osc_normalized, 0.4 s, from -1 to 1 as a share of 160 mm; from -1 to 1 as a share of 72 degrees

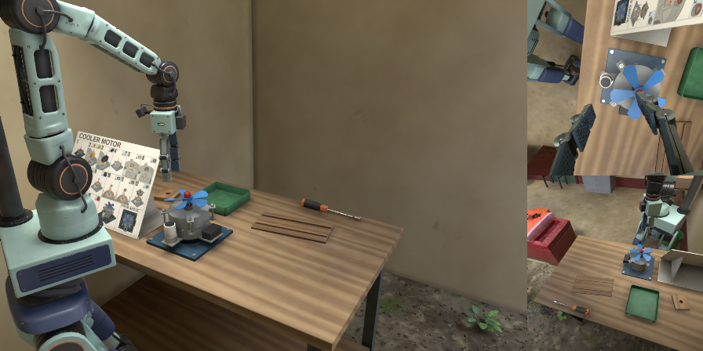R 333 73 264, 0 0 -100, 65 76 0, 70. Base. Camera -111 -1040 742, 52 76 -39, 82 -57 0

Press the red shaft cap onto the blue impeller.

done
